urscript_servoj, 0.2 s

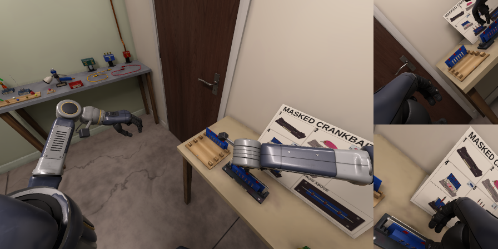R joints 26 96 -107 108 57 -96 123, 468 -143 110, 2 -7 -100, 78 -62 6, 18, tips 15 30 125, 23 63 125, 7 63 125, -10 40 65, -21 39 59. L joints 77 55 -53 83 96 -86 -56, 483 362 163, 21 -26 -94, -61 72 -34, 30, tips 15 -24 124, 24 -69 125, 6 -70 125, -10 -40 66, -21 -39 60. Torso joints 584. Base. Camera 114 23 612, 71 19 -67, 26 -97 0
servoj([0.4487, 1.6793, -1.8616, 1.8898, 0.9992, -1.6740, 2.1419]) # right
rq_move(207) # right
set_thumb([0.015, 0.030, 0.125]) # right
set_index([0.023, 0.063, 0.125]) # right
set_middle([0.007, 0.063, 0.125]) # right
set_ring([-0.010, 0.040, 0.065]) # right
set_little([-0.021, 0.039, 0.059]) # right
servoj([1.3408, 0.9539, -0.9184, 1.4525, 1.6715, -1.4968, -0.9792]) # left
rq_move(175) # left
set_thumb([0.015, -0.024, 0.124]) # left
set_index([0.024, -0.069, 0.125]) # left
set_middle([0.006, -0.070, 0.125]) # left
set_ring([-0.010, -0.040, 0.066]) # left
set_little([-0.021, -0.039, 0.060]) # left
set_torso([0.584])
set_base([0.000, 0.000, 0.0000])

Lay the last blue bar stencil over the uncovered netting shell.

servoj([0.3827, 1.6788, -1.8286, 1.7651, 1.0258, -1.6602, 2.0751]) # right
set_ring([-0.010, 0.040, 0.066]) # right
servoj([1.3400, 0.9516, -0.9199, 1.4489, 1.6699, -1.4954, -0.9833]) # left
set_little([-0.021, -0.039, 0.059]) # left
set_torso([0.586])
set_base([0.000, 0.000, 0.0001])
